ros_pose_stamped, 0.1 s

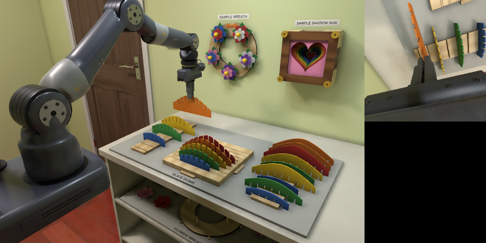R 681 20 178, 0 0 -100, -100 0 0, 2. Base. Camera -189 -678 518, 70 61 -38, 64 -77 -5
pose: {position: {x: 0.6808, y: 0.0196, z: 0.1780}, orientation: {x: -0.706, y: 0.708, z: -0.001, w: 0.001}}
gripper: {position: 0.0022}
base: {forward: 0.0000, left: 0.0000, turn_left: 0.000}

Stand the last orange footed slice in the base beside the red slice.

pose: {position: {x: 0.6518, y: -0.0228, z: 0.1782}, orientation: {x: -0.707, y: 0.708, z: -0.002, w: -0.002}}
gripper: {position: 0.0003}
